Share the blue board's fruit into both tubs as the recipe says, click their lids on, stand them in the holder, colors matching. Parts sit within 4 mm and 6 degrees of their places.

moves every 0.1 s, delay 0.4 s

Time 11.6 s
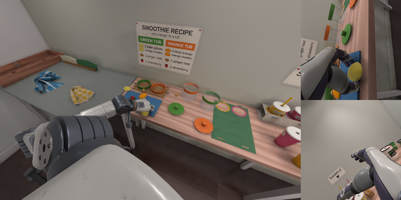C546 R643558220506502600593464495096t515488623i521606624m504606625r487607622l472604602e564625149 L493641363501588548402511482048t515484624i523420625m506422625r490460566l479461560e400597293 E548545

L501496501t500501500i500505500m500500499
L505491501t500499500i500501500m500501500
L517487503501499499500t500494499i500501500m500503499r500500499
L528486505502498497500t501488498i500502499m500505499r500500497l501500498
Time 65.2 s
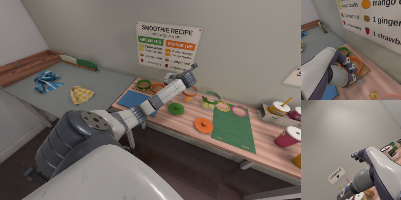C546 R643558220506502600593464495096t515488623i521606624m504606625r487607622l472604602e564625149 L540616404516589544573519435000t515463624i524450625m507446626r490460566l479461560e482611328 E548545

L531502492497518504500t501494498r500500497l500500497
L526505493496517504500t500496499i499502500m500502499r500500497
L518508495496516504500m500502499r500500497l500500497
L512511497497515504500l500499498
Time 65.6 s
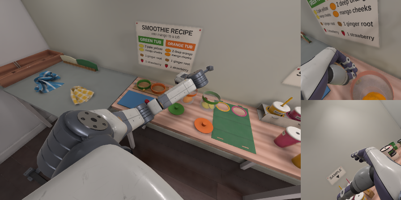C546 R643558220506502600593464495096t515488623i521606624m504606625r487607622l472604602e564625149 L558614399520591535552521417000t515459624i524450625m507449625r490460566l479461560e491608329 E548545

L505516499498510502500t501497499i500502499r500499498
L501518500499505501500r500499500e492503500
L500518500499502500500
L500514501t501496498
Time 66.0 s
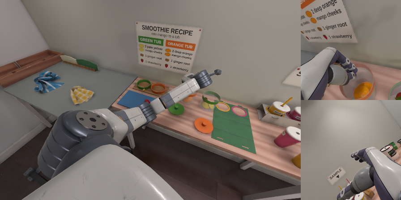C546 R643558220506502600593464495096t515488623i521606624m504606625r487607622l472604602e564625149 L568616396521594525529519406000t515459624i523450626m506450625r490460562l479461556e494606329 E548545

L500509500r500500499
Lt500496499
hold
hold
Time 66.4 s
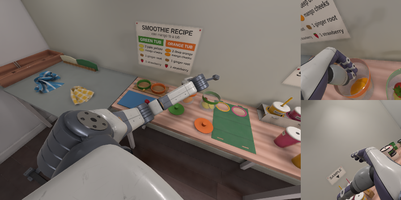C546 R643558220506502600593464495096t515488623i521606624m504606625r487607622l472604602e564625149 L569623395521595522522518404000t515459624i524450625m506450625r490459562l479460555e491607329 E548545

L500492500t501498499i499500500m500500499
L500484500t500507500i502490502m500491501r500500502l500500502
L499480500501497499500t500516501i502483501m500482501r500501503
L497482500501493499500t500518500i501481500m500482500r500502503
L492485501502488497500t500513500i499485500m500487500r500500502l500500502
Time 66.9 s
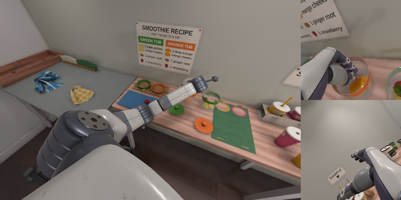C546 R643558220506502600593464495096t515488623i521606624m504606625r487607622l472604602e564625149 L569625395522595522522517404000t515459624i524450625m506450625r490459561l479460555e491608328 E548545

L486488502502484496500i498493499r500500502
L477492504502482496500i499498499
L470494506501481496500m500499500
L461496508500481495500l501501501e487504503
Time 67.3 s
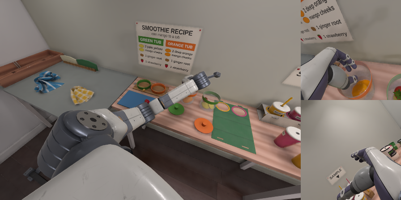C546 R643558220506502600593464495096t515488623i521606624m504606625r487607622l472604602e564625149 L569619395522595524525518405016t515469625i525438627m506437626r490460563l478460557e493606329 E548545

L457498509500481495500r500499501e482504503
L451502510500480496500
L449503511499481496500
L446505512498481496500
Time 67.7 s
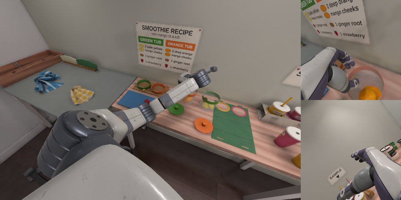C546 R643558220506502600593464495096t515488623i521606624m504606625r487607622l472604602e563625149 L561614397520593531547518414034t515478624i524428625m506429626r490460565l478460559e493607328 E548545

L446507512498481496500
L446508512498481497500
L447510511497481497500e479502502
L448511511496481497500
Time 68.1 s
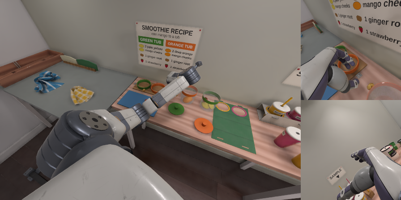C546 R643558220506502600593464495096t515488623i521606624m504606625r487607622l472604602e564625149 L542614401518591537571514431035t515478624i524428625m506428626r490460566l479461560e485609329 E548545

L452512511496481497500
L457514510496481498500
L462515509495481498500
L470516508495481499500
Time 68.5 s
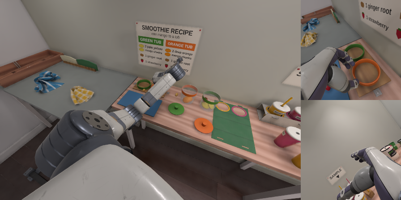C546 R643558220506502600593464495096t515488623i521606624m504606625r487607622l472604602e564625149 L516617406512592538589507456035t515478624i524428625m506428626r490460566l479461560e476611329 E548545

L477516507495481499500e515496503
L486515504495483500500e522496501
L494513502496487500500e522496500
L498508501498493500500
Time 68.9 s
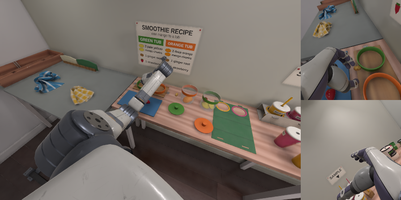C546 R643558220506502600593464495096t515488623i521606624m504606625r487607622l472604602e564625149 L497623411506594534598500482035t515478624i524428625m506428626r490460566l479461560e472611330 E548545

hold
hold
hold
L500501501500503500500
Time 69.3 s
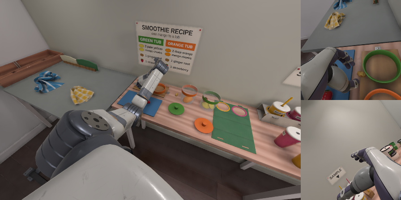C546 R643558220506502600593464495096t515488623i521606624m504606625r487607622l472604602e564625149 L490629412499596528600499506035t515478624i524428625m506428626r490460566l479461560e479609330 E548545

L499504502499508499500
L496507504499512499500
L494509506499514498500
L495510506499513498500
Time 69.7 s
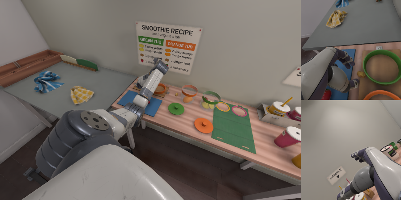C546 R643558220506502600593464495096t515488623i521606624m504606625r487607622l472604602e564625149 L490630412499596528600499508035t515478624i524428625m506428626r490460566l479461560e480609331 E548545

L497511504499511499500
L499514501500506499500
L500517500
L500516500
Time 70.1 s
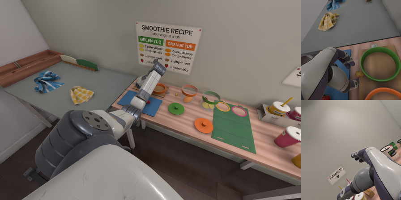C546 R643558220506502600593464495096t515488623i521606624m504606625r487607622l472604602e564625149 L489633414505596526600497493035t515478624i524428625m506428626r490460566l479461560e476611329 E548545

L500512500
L500506500
hold
hold
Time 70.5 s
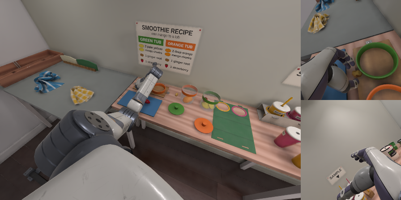C546 R643558220506502600593464495096t515488623i521606624m504606625r487607622l472604602e564625149 L488638415509596525598496482035t515478624i524428625m506428626r490460566l479461560e473614327 E548545

hold
hold
Lt500501500i498502500
Lt500494500i499502500
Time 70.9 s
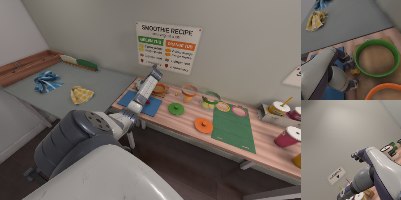C546 R643558220506502600593464495096t515488623i521606624m504606625r487607622l472604602e564625149 L488641415509596525598495483035t515478624i524428625m506428626r490460566l479461560e473614326 E548545

Lt499496501i499502500
Lt499497501i500502501
Li500502501
Li500502500
Li500502500
Li500502500
Li500502500
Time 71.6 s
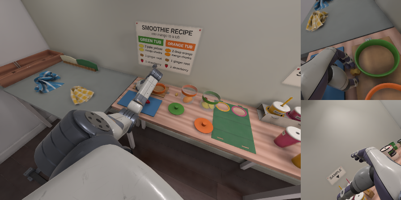C546 R643558220506502600593464495096t515488623i521606624m504606625r487607622l472604602e564625149 L488641415509596525598495483031t515475625i522431626m506428626r490460566l479461560e473614326 E548545

Li500502500
Li499502500
Li499502500
Li500502500
L500500500i500502500
L500499500i500502500
Li500502500
Lt500499500i500502500
Li500502500
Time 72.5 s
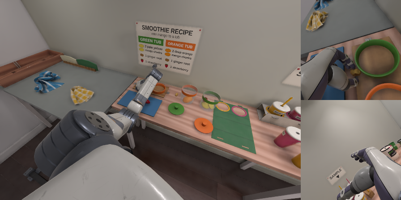C546 R643558220506502600593464495096t515488623i521606624m504606625r487607622l472604602e564625149 L488641415509596525598495483028t515476626i522436626m506428626r490460566l479461560e473614326 E548545

Li500502500
Li500502500
Li500502500
Li499502500
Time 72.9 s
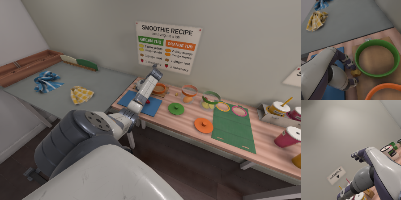C546 R643558220506502600593464495096t515488623i521606624m504606625r487607622l472604602e564625149 L488641415509596525598496483027t514475626i522438626m506428626r490460566l479461560e473614326 E548545

Li499502500
Li500503500
Li500504499
hold
Lt500499500
L500499500t500498500i499503499
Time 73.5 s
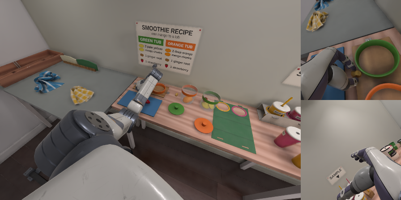C546 R643558220506502600593464495096t515488623i521606624m504606625r487607622l472604602e564625149 L488641415509596525598496483024t514474626i521442626m506428626r490460566l479461560e473614326 E548545

L500496500t500497500i499504499
L500492499
L501489498i500504499
L502487497i501503499
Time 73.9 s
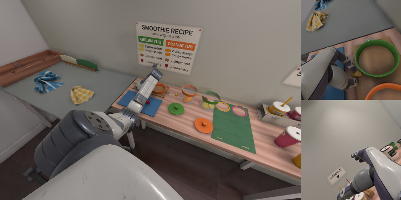C546 R643558220506502600593464495096t515488623i521606624m504606625r487607622l472604602e564625149 L488641415509596525598496483023t514475626i521445626m506428626r490460566l479461560e473614326 E548545

L504484497
L504486497
L502492498
hold
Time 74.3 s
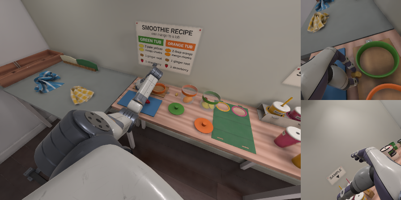C546 R643558220506502600593464495096t515488623i521606624m504606625r487607622l472604602e564625149 L488639415509596525598496483023t514475626i520446626m506428626r490460566l479461560e473614327 E548545

hold
hold
hold
L502498499501505502500
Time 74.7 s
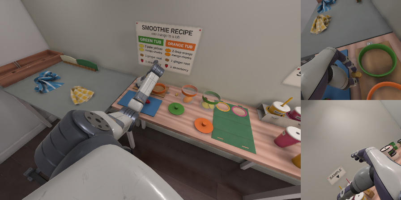C546 R643558220506502600593464495096t515488623i521606624m504606625r487607622l472604602e564625149 L490633413509596525598496483023t514475626i522446625m506428626r490460566l479461560e473613327 E548545

L504496499503510504500
L509494498505514505500
L515492496505516506500
L523489494505517506500
L528487493505516507500e495501499
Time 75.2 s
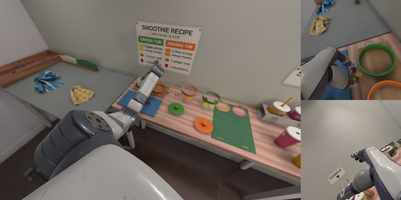C546 R643558220506502600593464495096t515488623i521606624m504606625r487607622l472604602e564625149 L490633413508596525598497480023t514475626i522446625m506428626r490460566l479461560e473613327 E548545

L534486492504517508500
L537485492504517508500
L542484491503517508500
L544484490503516509500
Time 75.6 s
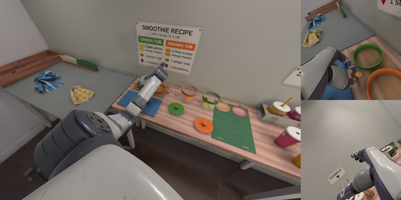C546 R643558220506502600593464495096t515488623i521606624m504606625r487607622l472604602e564625149 L496629412507595530591507459023t514475626i522446625m506428626r490460566l479461560e469616324 E548545

L547485490503516509500
L547485490502516509500
L548486490501517509500
L547487490501516509500e520490506
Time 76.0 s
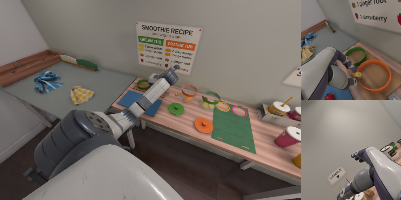C546 R643558220506502600593464495096t515488623i521606624m504606625r487607622l472604602e564625149 L514622408503594535574522437023t514475626i522446625m506428626r490460566l479461560e471615325 E548545

L547490489501516509500
L545491490501516510500
L542493491500516510500
L539495492499516510500
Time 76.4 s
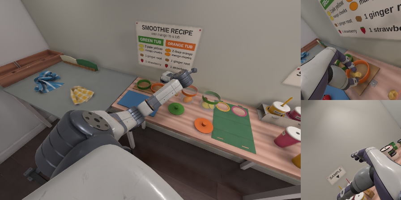C546 R643558220506502600593464495096t515488623i521606624m504606625r487607622l472604602e564625149 L534616404498593537554532422023t514475626i522446625m506428626r490460566l479461560e480612327 E548545

L535499493498516509500
L531502494498516509500
L526504495498516509500
L521507495498516510500
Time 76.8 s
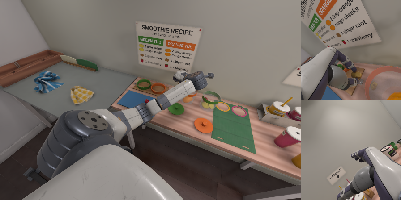C546 R643558220506502600593464495096t515488623i521606624m504606625r487607622l472604602e564625149 L550612400494592539532539414023t514475626i522446625m506428626r490460566l479461560e489608329 E548545

L515509497497515509500
L509512498497514507500
L504515500497510505500e492501503
L501519500498505503500e493502501
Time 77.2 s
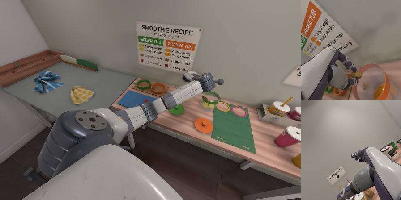C546 R643558220506502600593464495096t515488623i521606624m504606625r487607622l472604602e564625149 L565613397489592538502539408023t514475626i522446625m506428626r490460566l479461560e495605329 E548545

L500518500
L500515500500501500500
L500508500
hold
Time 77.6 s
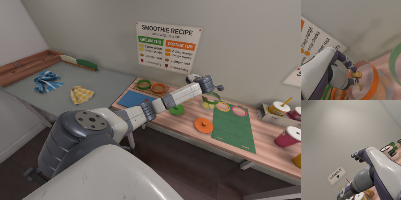C546 R643558220506502600593464495096t515488623i521606624m504606625r487607622l472604602e564625149 L568618397486592537482534408023t514475626i522446625m506428626r490460566l479461560e494605330 E548545

hold
hold
Lt500507500i499497500
hold
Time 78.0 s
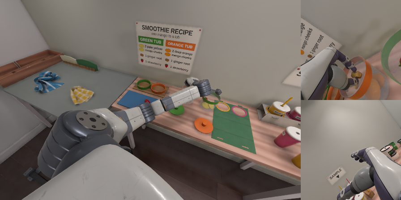C546 R643558220506502600593464495096t515488623i521606624m504606625r487607622l472604602e564625149 L568624397486592537481534408023t514475626i522446625m506428626r490460566l479461560e493606329 E548545

Lt500507500
Lt499505499i500498500
Lt500501499i500498500
Lt500498499i500498500
Lt500496499i500498500
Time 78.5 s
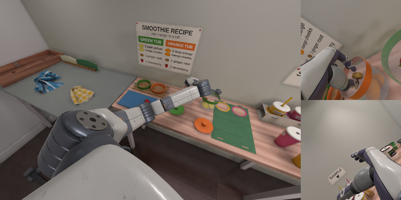C546 R643558220506502600593464495096t515488623i521606624m504606625r487607622l472604602e564625149 L568624397486592537481534408028t514480626i521444625m506428626r490460566l479461560e493606329 E548545

Li500498500
Li500498500
Lt500499500i500498500
Li500498500
